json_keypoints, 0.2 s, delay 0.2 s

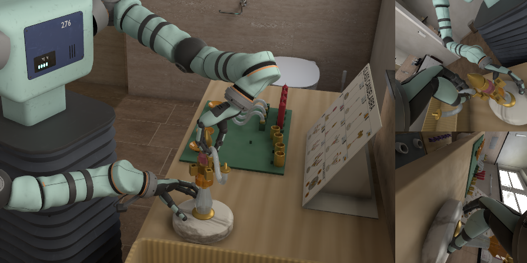R 469 34 36, 80 14 -59, -11 99 8, 79, tips 3 -5 103, 13 87 104, 3 85 105. L 533 14 240, 1 -3 -100, 58 81 -2, 6, tips 12 -27 104, 20 -45 106, 5 -46 105. Base. Camera 1036 -834 818, -47 74 -48, 84 55 2
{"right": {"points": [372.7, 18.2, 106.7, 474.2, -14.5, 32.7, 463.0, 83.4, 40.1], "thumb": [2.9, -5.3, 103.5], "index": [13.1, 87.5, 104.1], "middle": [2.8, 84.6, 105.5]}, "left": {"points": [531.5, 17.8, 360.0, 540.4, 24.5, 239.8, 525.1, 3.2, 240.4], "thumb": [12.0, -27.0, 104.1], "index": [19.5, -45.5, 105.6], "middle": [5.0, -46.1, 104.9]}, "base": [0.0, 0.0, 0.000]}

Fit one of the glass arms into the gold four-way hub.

{"right": {"points": [374.4, 17.1, 101.1, 475.1, -15.7, 26.4, 464.0, 81.8, 33.4], "thumb": [12.5, -6.2, 104.5], "index": [17.8, 85.5, 105.1], "middle": [3.1, 84.4, 105.4]}, "left": {"points": [533.2, 18.8, 352.8, 539.2, 21.9, 232.5, 527.8, 5.5, 233.2], "thumb": [14.5, -38.5, 100.8], "index": [17.8, -37.1, 102.8], "middle": [4.8, -42.1, 102.9]}, "base": [0.2, -0.1, 0.000]}
